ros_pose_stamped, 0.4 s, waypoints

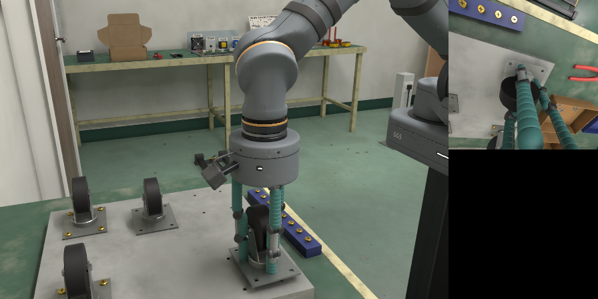R 552 165 838, -1 0 -100, -87 49 1, 46. Base. Camera 754 651 1215, -26 -90 -36, -96 29 -2
pose: {position: {x: 0.5520, y: 0.1652, z: 0.8382}, orientation: {x: 0.507, y: -0.862, z: -0.002, w: 0.002}}
gripper: {position: 0.0462}
base: {forward: 0.0000, left: 0.0000, turn_left: 0.000}

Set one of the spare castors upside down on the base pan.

pose: {position: {x: 0.5576, y: 0.1652, z: 0.8361}, orientation: {x: 0.498, y: -0.867, z: -0.002, w: 0.002}}
gripper: {position: 0.0353}
base: {forward: 0.0000, left: -0.0002, turn_left: 0.000}
